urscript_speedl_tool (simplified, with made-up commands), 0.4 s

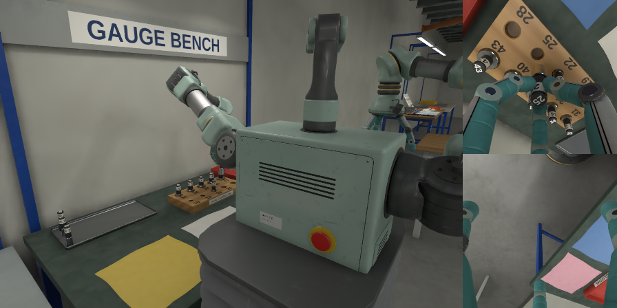R 467 191 833, 0 100 0, -75 0 66, 142, tips 0 -82 147, 71 41 147, -71 41 147. L -41 357 1180, 0 100 0, 56 -1 -83, 12, tips 0 12 146, 12 -7 146, -13 -8 146. Base. Camera 1372, 0 26 97, 100 0 0

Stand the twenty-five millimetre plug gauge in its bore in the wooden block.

right: speedl(in_tool([0.001, 0.000, 0.000, 0.00, 0.00, 0.00]), a=5)
right: rq_move(0)
right: set_thumb([0.000, 0.000, 0.000])
right: set_index([0.000, 0.000, 0.000])
right: set_middle([0.000, 0.000, 0.000])
left: speedl(in_tool([0.002, -0.002, 0.090, 0.00, 0.00, 0.00]), a=5)
left: rq_move(234)
left: set_thumb([0.000, 0.000, 0.000])
left: set_index([0.000, 0.000, 0.000])
left: set_middle([0.000, 0.000, 0.000])
set_base([0.000, 0.000, 0.000])
